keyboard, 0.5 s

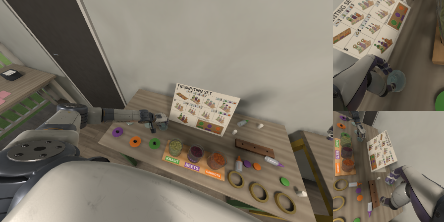R 567 341 132, 0 100 0, -50 0 87, 44, tips 15 17 124, 24 76 125, 6 77 125, -10 40 66, -21 39 60. L -26 726 432, 6 99 11, -89 10 -44, 31, tips 15 -24 124, 23 -70 125, 6 -70 125, -10 -40 66, -21 -39 60. Base. Head 20 52. Camera 768, 0 79 61, 100 0 0

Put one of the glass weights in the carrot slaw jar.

L> f4 s1 x8 thumb -1 -5 0 index 0 4 0 middle 0 4 0
